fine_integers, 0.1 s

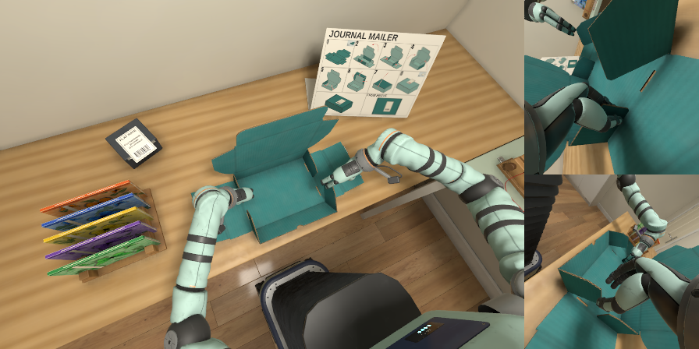R 450 -124 114, 5 0 -100, 6 100 1, 28, tips 13 19 104, 18 59 105, 3 60 105. L 546 141 20, 28 -2 -96, 5 100 0, 0, tips 12 -32 104, 18 -42 105, 3 -42 105. Base. Camera 345 229 774, 30 -22 -93, -41 -91 9
45048,-12399,11369,999,30863,73,2787,1281,1908,10432,1768,5939,10507,332,5972,10498,54607,14140,2045,763,28512,-135,0,1238,-3240,10394,1790,-4183,10539,299,-4211,10514,0,0,0

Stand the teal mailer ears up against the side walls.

45067,-12468,11119,977,30872,-23,2762,1294,1901,10428,1765,5964,10585,334,5993,10504,54573,14177,1708,780,28573,-128,0,2046,-6159,8817,1496,-2200,9516,371,-3602,10245,3,-8,-1
